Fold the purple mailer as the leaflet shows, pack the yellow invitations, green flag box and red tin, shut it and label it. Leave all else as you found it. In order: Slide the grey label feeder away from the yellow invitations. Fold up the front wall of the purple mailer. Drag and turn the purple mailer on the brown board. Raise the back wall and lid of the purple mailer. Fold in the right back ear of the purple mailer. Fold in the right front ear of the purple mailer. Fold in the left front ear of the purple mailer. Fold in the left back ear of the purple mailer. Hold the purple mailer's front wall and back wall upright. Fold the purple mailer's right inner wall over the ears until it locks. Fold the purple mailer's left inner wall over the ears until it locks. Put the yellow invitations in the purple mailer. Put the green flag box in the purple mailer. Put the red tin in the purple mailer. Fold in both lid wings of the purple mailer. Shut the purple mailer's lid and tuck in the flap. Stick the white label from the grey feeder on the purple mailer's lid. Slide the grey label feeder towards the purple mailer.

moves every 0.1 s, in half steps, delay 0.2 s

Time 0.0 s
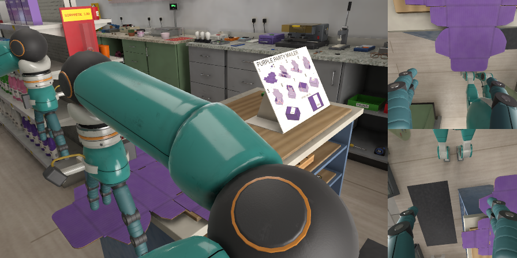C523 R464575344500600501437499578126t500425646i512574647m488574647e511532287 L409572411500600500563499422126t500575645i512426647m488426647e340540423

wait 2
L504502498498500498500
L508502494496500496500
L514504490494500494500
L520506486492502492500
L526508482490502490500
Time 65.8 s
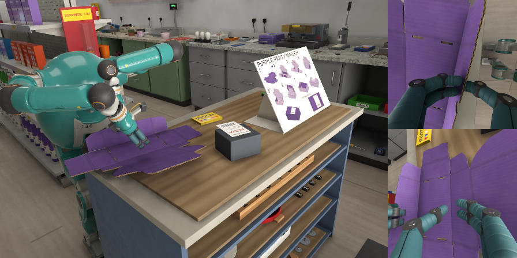C523 R450599470528582550551532420015t500483645i512515647m488516647e362558461 L424607504508599491435512575000t500522630i512507624m488503629e473544561

hold
hold
hold
L502500500500492500500
L502500500500484500500i500506495
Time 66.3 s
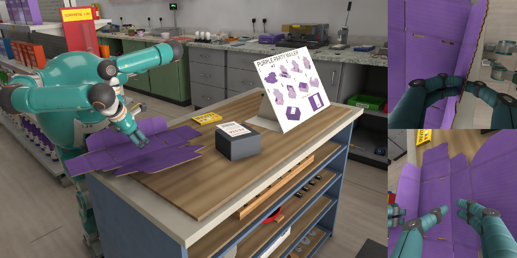C523 R450600470528582550551532420015t500483645i512515647m488516647e362558461 L424607504508599491434512574000t500522630i512507624m488503629e473544561

L502500502500482500500
L502500502500482500500
L502500502500482500500
L502500502500484502500
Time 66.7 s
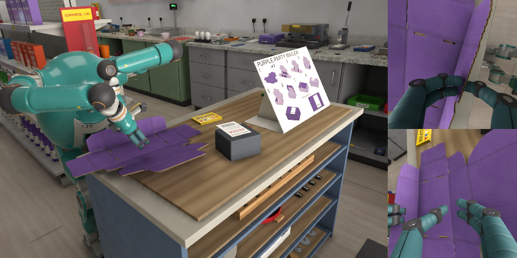C523 R450600470528582550551532420015t500483645i512515647m488516647e362558461 L424607505509599492427513567000t500522630i512507624m488502629e473543560

hold
hold
Lt500492495i500505496
hold
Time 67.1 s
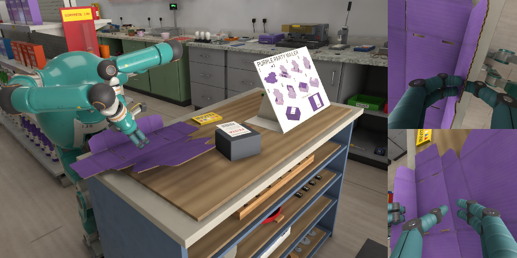C523 R450600470528582550551532420015t500483645i512515647m488516647e362558461 L424607505509599492421512560000t500522629i512507624m488503629e473543561

hold
R486494462512522500500t500492500i500509500m500508500e474500488
R469488424524542500500t500484500i500516500m500516500e448502478
R463490402530550500500 Le496490500
R469498404530548502500m500510500 L500500500
R479504406530548502500 L500498500500498500500
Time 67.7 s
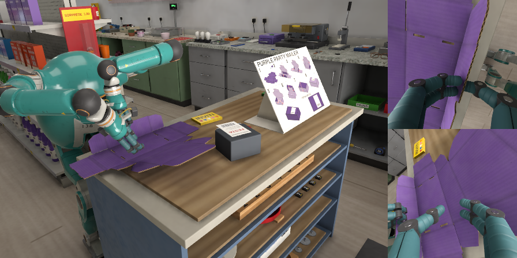C523 R445598457541574553531544416039t500471646i512527647m488527647e353559458 L424607505509599493421512560000t500522629i512507624m488503629e473542561

R485516408530548500500
R493526412532548500500 L500500500
R499534420532548500500e504554500 Li500505497m500505497
R508542432532546500500e508560504
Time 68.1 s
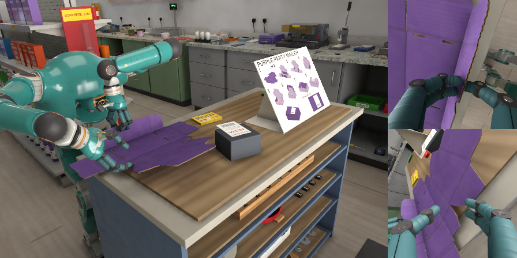C523 R442600437560562551501564423046t500467645i512531647m488531647e350566456 L424607505510599493421512560000t500522629i512507624m488503629e472542561

R512544444530544500500e502554506
R510528468518528500500
hold
hold
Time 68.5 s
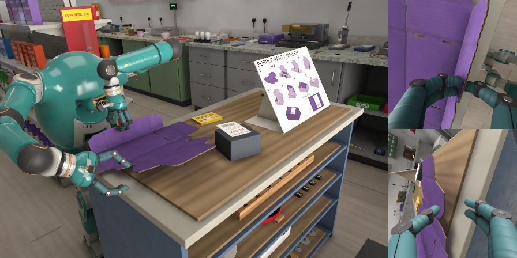C523 R444608425574551543481578440046t500467645i512531647m488531647e352576457 L424607505510599493421512560000t500522629i512507624m488503629e473542561

hold
Li500504498
hold
R502500502
R514498514
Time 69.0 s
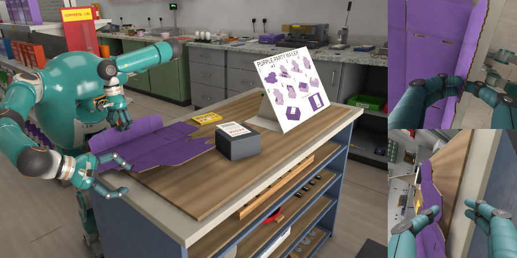C523 R444608425574552543481578440046t500467645i512531647m488531647e352576457 L424607505510599493421512560000t500522629i512507624m488503629e473542561

R530498528
R538498536
R538500540
R538500538
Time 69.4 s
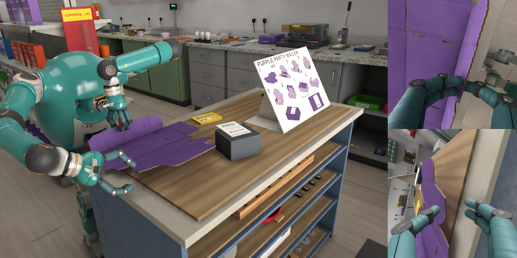C523 R449607430574552543481578440046t500467645i512531647m488531647e352576457 L424607505510599493421512560000t500522629i512507624m488503629e473542561

R538500538
R540498538
R536500536
R522500522
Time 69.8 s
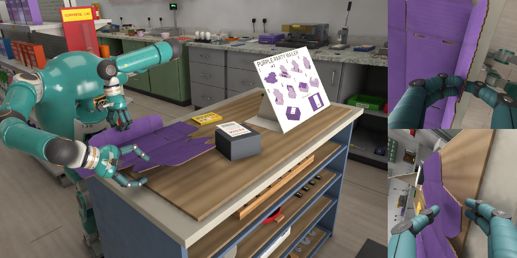C523 R458607438574552543481578440046t500467645i512531647m488531647e354577458 L424607505510599493421512560000t500522629i512507624m488503629e473542561

R508500508 Lt500491494i500503499
hold
hold
Lt500492496i500503500
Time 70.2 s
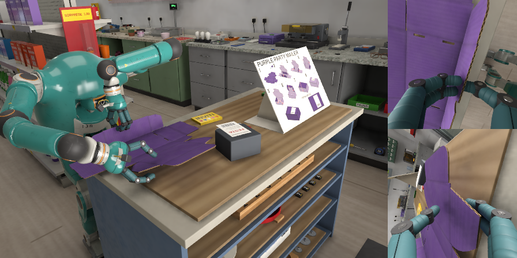C523 R461607441574552543481578440046t500467645i512531647m488531647e355577458 L424607505510599493421512560000t500522629i512506624m488503629e473542561

Lt500498504i500496506m500497505
Lt500515515i500470523m500477518
Lt500539518i500447526m500446521
Lt500548512i500431516m500429512
Lt500538503i500451504m500447502
